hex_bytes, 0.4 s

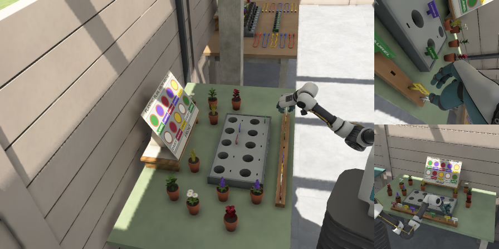R 438 1091 1475, 18 87 47, -96 6 27, 17, tips 15 31 124, 24 63 126, 6 63 125, -10 40 66, -22 39 60. Base. Camera 1161, -6 61 79, 100 9 0

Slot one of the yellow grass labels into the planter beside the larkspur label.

8608108B57F37FE7E6D2C800800800800800800800800800800800800800800800800800800
